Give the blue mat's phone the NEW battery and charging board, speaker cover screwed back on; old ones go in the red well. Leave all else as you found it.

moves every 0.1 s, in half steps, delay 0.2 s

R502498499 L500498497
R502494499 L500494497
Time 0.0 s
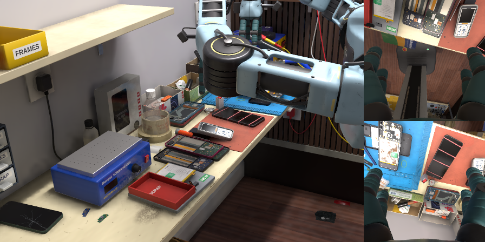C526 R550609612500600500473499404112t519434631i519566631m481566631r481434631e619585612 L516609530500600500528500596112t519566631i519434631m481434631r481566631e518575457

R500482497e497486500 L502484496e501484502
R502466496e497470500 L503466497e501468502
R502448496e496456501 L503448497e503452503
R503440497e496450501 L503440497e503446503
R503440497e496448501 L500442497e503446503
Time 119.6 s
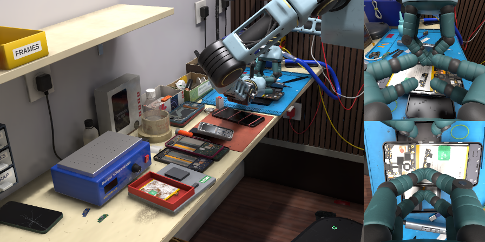C526 R569656646483594471414500550000t518496630i519505631m481504630r481495630e654614655 L561650634542518589590503457015t519516609i519484609m481484609r481516609e521596525

R479448520504508502500t500487501i500512500m500513501r500488501 L504478500452492517500
R458444530508516505500t500492501i500509501m500508501r500492501 L504476500448492518500
R433442541511522507500t500489501i500512501m500512501r500488501 L504474500446492519500
R414444548515528510500 L501472502444492520500
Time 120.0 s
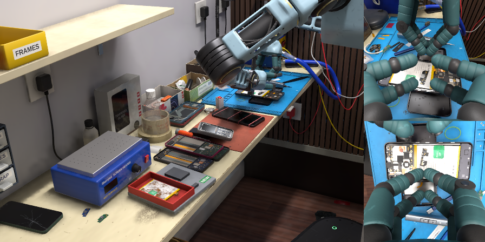C526 R568650648481594472415499552002t518490630i519508630m481509630r481491630e653613656 L561648634537537585591501460015t519516609i519484609m481484609r481516609e520594523

R400448551516530511500 L495472499444492520500e479476555
R393456551518532510500i500503500 L488472496444492520500
R389466551518530510500 L478472490444492520500
R386476551518530510500 L469470488443492521500t500501500i500499500r500501500
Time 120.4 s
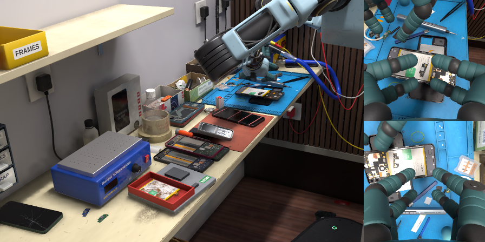C526 R555641655475595482423491563024t518480631i519519631m481520631r481480631e642609658 L561645634528565571593499464015t519516609i519484609m481484609r481516609e518592526

R385480549518528510500 L466468486444494520500
R390484546516528511500 L464466482448496518500t500503500i500497500m500497500r500503500
R411488538514522508500 L460460473461506512500
R437492527511516507500 L453450461478520506500t500504500i500495500m500495500r500505500
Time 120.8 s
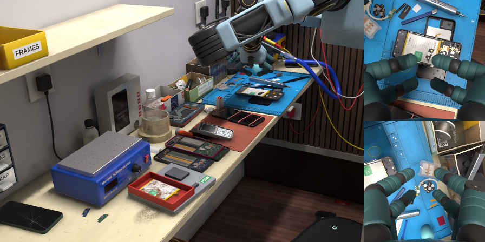C526 R535637665468595495435482574026t518479631i519521631m481521631r481479631e627601656 L556640632517586548595499468016t519516609i519484609m481484609r481516609e515587537

R466494514508510505500 L446440446501536497500t500503500
R487496506 L441432433519550489500t500504500i500496500m500496500r500504500
L440428429529556482500
L442428432532558480500
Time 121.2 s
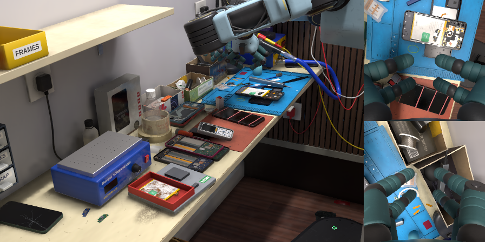C526 R523635670466594504443476579026t518479631i519521631m481521631r481479631e617594653 L548633626516593533592498461024t519520609i519480609m481480609r481520609e512580537

L453440446529548482500
L464454464522536486500
R503500501 L479474480
hold
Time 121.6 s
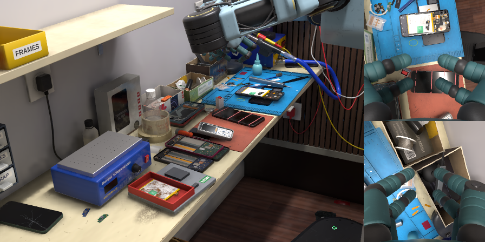C526 R522635670465593505444475579026t518479631i519521631m481521631r481479631e616593653 L539621615536585539575499434029t519523609i519477609m481478609r481523609e512573518

hold
L502498499
hold
hold
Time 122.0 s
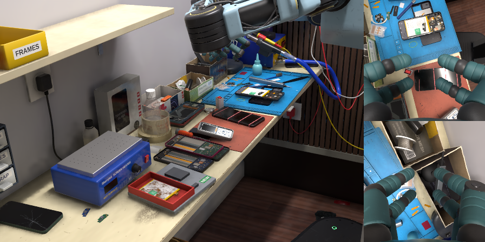C526 R522635671465593505444475579026t518479631i519521631m481521631r481479631e616594653 L537618613542581540569500428029t519523609i519477609m481477609r481523609e513571514

Lt500501502i500499502m500498502r500501502
Lt500510512i500489512m500489512r500511512
Lt500524520i500473521m500473521r500527521
Lt500537518i500465519m500465519r500535519
Lt500531509i500469510m500469510r500531510
Lt500518502i500480503m500480503r500519503
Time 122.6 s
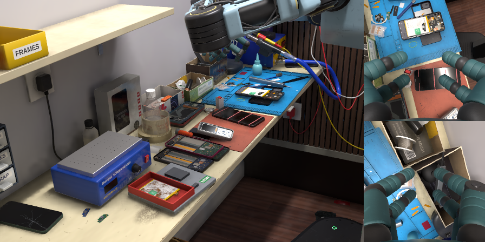C526 R522635670465593505444475579026t518479631i519521631m481521631r481479631e616594653 L537618613542581540569500428051t519534622i519467621m481467621r481533621e513571514

Lt500507500i500490500m500490500r500510500
hold
hold
R497498502498500504500t500501500i500499500m500499500 Lt500495500i500505500m500505500r500495500
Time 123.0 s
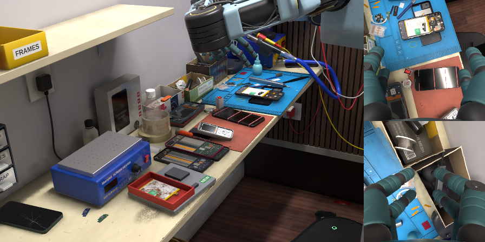C526 R522635670465593505444475579026t518479631i519521631m481521631r481479631e616594653 L537618613542581540569500428112t519566631i519435631m481435631r481564631e513571514

R489498505497498507500r500501500 Lt500489500i500511500m500511500r500489500
R474496511493498511500t500504498i500494498m500493498r500506498 Lt500489500i500511500m500511500r500488500
R463496516489496513500t500501500i500499500m500499500r500501500 Lt500489500i500511500m500511500r500489500
R452496517487496517500 Lt500489500i500511500m500511500r500489500
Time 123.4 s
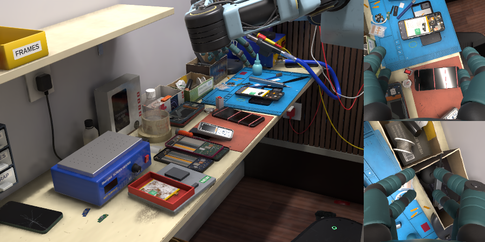C526 R521635671463593504444474579024t518480631i519520631m481520631r481480631e616593653 L537618613542581540569500428101t519558632i519441632m481441632r481559632e513571514

R449498517485496518500 Lt500489500i500511500m500511500r500489500
R457504514489498516500 Lt500490500i500510500m500510500r500489500
R470512512492498514500 Lt500489500i500510500m500510500r500489500
R485514507 Lt500489500i500511500m500510500r500489500
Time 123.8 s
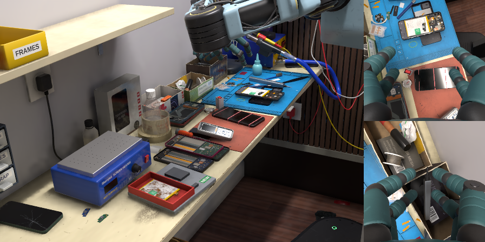C526 R512635674455589496445476580022t518481631i519519631m481519631r481481631e611588652 L537618613542581540569500428075t519545632i519454632m481454632r481546632e513571514

R496514505 Lt500489499i500511499m500511499r500489499
Lt500488499i500511499m500511499r500489499
Lt500490500i500512500m500512500r500488500
Lt500495500i500507500m500510500r500495500
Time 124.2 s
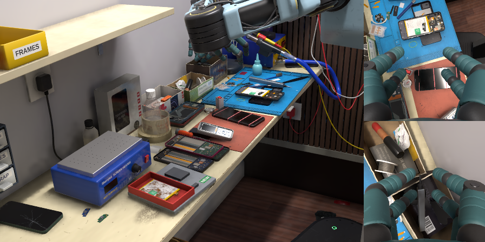C526 R509638675451587493445475580022t518481631i519519631m481519631r481481631e607583650 L537618613542581540569500428049t519531631i519466631m481466631r481533631e513571514

Lt500497500i500505500m500505500r500495500
hold
Lt500495499i500507498m500506498r500492498
Lt500498500i500503500m500503500r500498500
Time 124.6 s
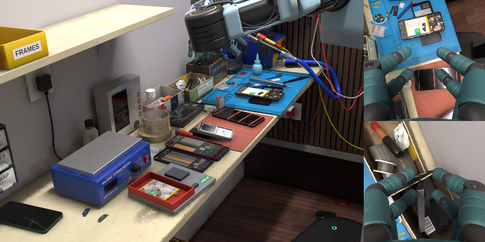C526 R509638675451587493445475580022t518481631i519519631m481519631r481481631e607583649 L537618613542581540569500428033t519524631i519475631m481475631r481525631e513571514

Lt500496499i500507498m500508498r500494498
Lt500502501i500499501m500499501r500502501
Lr500502501
R508498498
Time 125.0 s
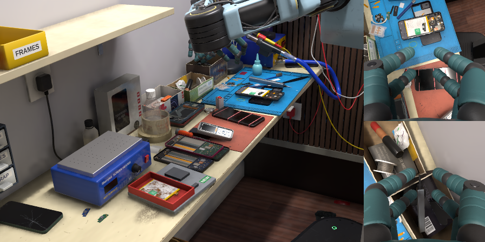C526 R509638675451587494445475580022t518481631i519519631m481519631r481481631e607583649 L537618613542581540569500428023t519520630i519480630m481481630r481520630e513571514

Lt500501500
hold
hold
hold
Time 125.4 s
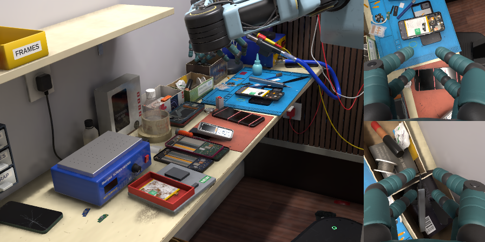C526 R509638675451587494445475580022t518481631i519519631m481519631r481481631e608583650 L537618613542581540569500428028t519523631i519478631m481478631r481522631e513571514

R504500500
R504504500
R506510499
R506516499
R505518497500498500500
R503518498
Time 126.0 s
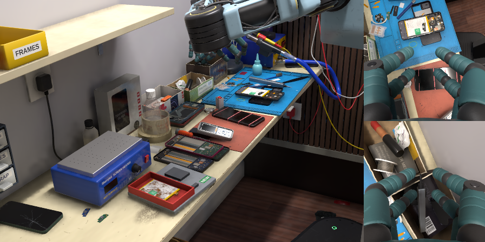C526 R509639675451587494445475580022t518481631i519519631m481519631r481481631e608584650 L537618613542581540569500428029t519523631i519478631m481478631r481522631e513571514

R504514500
R504510500
hold
hold
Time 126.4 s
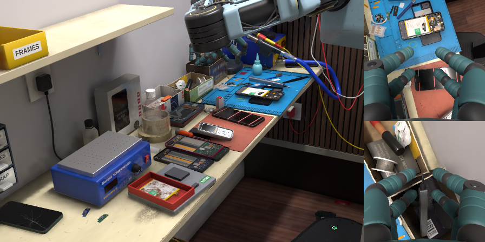C526 R509642675451587493445475580022t518481631i519519631m481519631r481481631e606582648 L537618613542581540569500428029t519523631i519478631m481478631r481522631e513571514

hold
hold
Rt500505500i500496500m500495500r500505500
hold
Rt500505500i500495500m500495500r500505500
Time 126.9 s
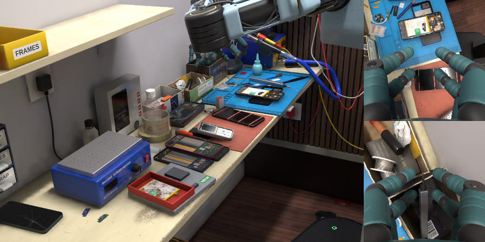C526 R509643675451587493445475580022t518481631i519519631m481519631r481481631e606582648 L537618613542581540569500428029t519523631i519478631m481478631r481522631e513571514

Rt500505500i500495500m500495500r500505500
Rt500505500i500496500m500495500r500505500
Rt500505500i500495500m500499500r500501500
Rt500505499i500495500r500500499
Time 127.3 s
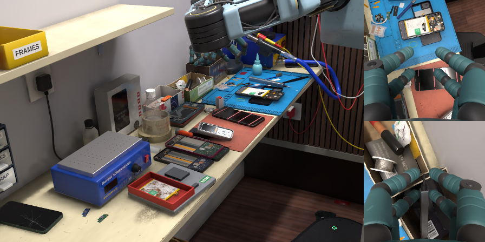C526 R509643675451587493445475580009t518488631i519513631m481514631r481486631e606582648 L537618613542581540569500428029t519523631i519478631m481478631r481522631e513571514

Rt500505500i500495500m500500499r500500499
Rt500504500i500495500
Rt501500500i500497500m500498499r500501500
Rt500506496i500490495m500487495r500512496
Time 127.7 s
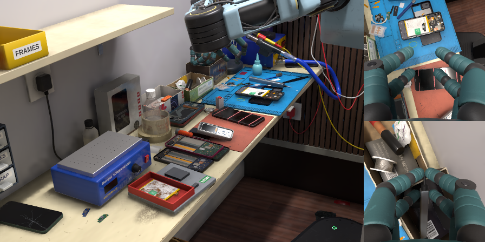C526 R509643675451587493445475580000t518493631i519509631m481514631r481486631e606582648 L537618613542581540569500428029t519523631i519478631m481478631r481522631e513571514

Rt500513493i500480489m500477490r500522490
Rt500517490i500475483m500472484r500528484
Rt500513493i500480487m500476487r500524487
Rt500509495i500484491m500481490r500519490
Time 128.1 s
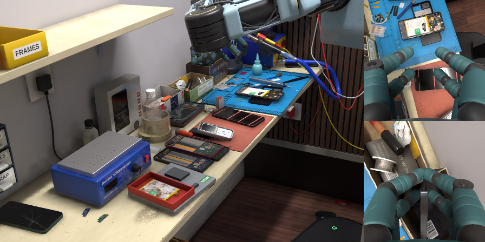C526 R509643675451587493445475580000t519496629i519505630m481511631r481488631e606582648 L537618613542581540569500428029t519523631i519478631m481478631r481522631e513571514

Rm500481491r500519491
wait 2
R505496497
R505492497
R505482497502500499500
R507474496503502498500
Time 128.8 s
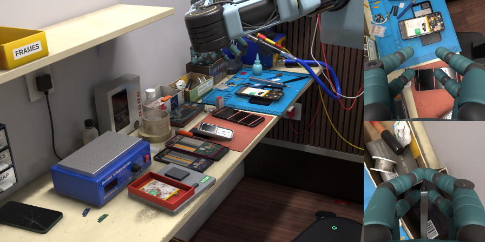C526 R509643675451587493445475580000t519495630i519506630m481511631r481488631e606582648 L537618613542581540569500428029t519523631i519478631m481478631r481522631e513571514

R512466493511504491500
R520462490518502484500
R536462485523496477500
R554470481526488473500e524516520
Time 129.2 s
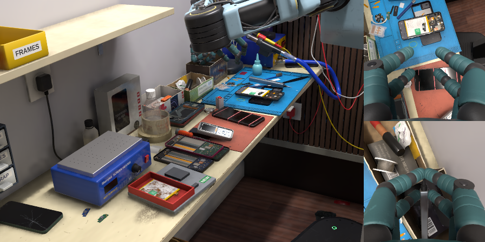C526 R509640674453588495445475579000t519495630i519506630m481511631r481488631e607584649 L537618613542581540569500428029t519523631i519478631m481478631r481522631e513571514

R583484478525474471500t499512494i500481489m500478489r500522489e546536533
R607500475521458473500t499514493i500478487m500475487r500525487
R618512475518446472500t500516492i500476485m500473485r500527485
R618516475517440473500
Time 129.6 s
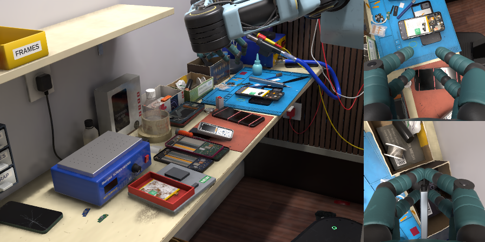C526 R517635672465593506437471572000t519495630i519506630m481511631r481488631e612588652 L537618612542581540569500428029t519523631i519478631m481478631r481522631e513571514

R601516478519438477500
R582514481520434483500
R562512483523432488500
R550510486524430493500
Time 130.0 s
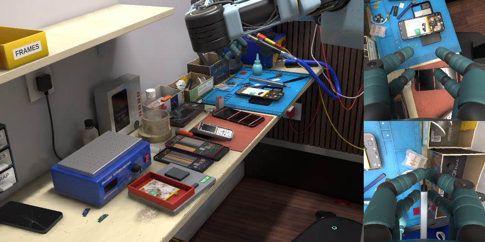C526 R535637668475597508415475546000t519496630i519506630m481511631r481488631e625596659 L537618613542581540569500428029t519523631i519478631m481478631r481522631e513571514

R544508487525428494500
R541506491524428497500
R541506491524430497500
R541506491524430497500
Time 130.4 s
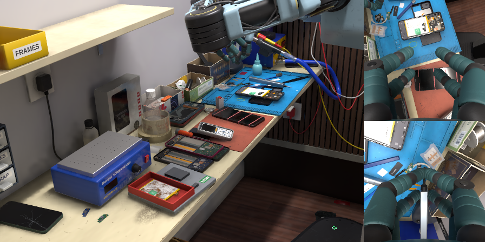C526 R544638666476596512403475506000t519496630i519506630m481511631r481488631e633599663 L537618613542581540569500428029t519523631i519478631m481478631r481522631e513572514

R540504489524430497500
R540504489525430499500
R539504490525430499500
R540506489525430499500
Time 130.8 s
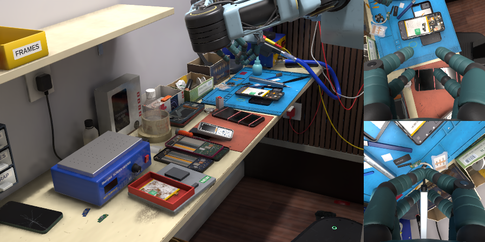C526 R550639664472595516409479463000t519496630i519506630m481511631r481488631e641598668 L537618613542581540569500428029t519523631i519478631m481478631r481522631e513572514

R539506490525430499500e548478525
R539506488525430499500
R538506489523430500500
R537506487520430502500
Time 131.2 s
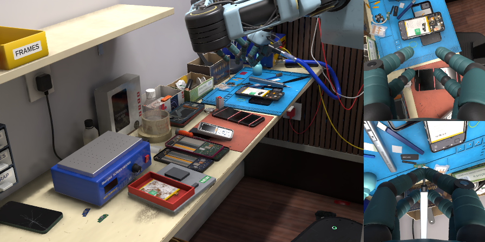C526 R556640662465592517432487428000t519496630i519506630m481511631r481488631e650596672 L537618613542581540569500428029t519523631i519478631m481478631r481522631e513571514

R535508488513428506500
R531508490507428512500
R530508491502428515500
R528506492499428517500
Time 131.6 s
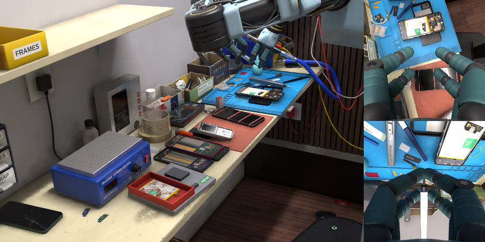C526 R562641660458590512466497406000t519496630i519506630m481511631r481488631e659593675 L537618613542581540569500428029t519523631i519478631m481478631r481522631e513571514

R528506492496428516500
R526506493494428518500
R525508492494428518500
R524506493495428519500
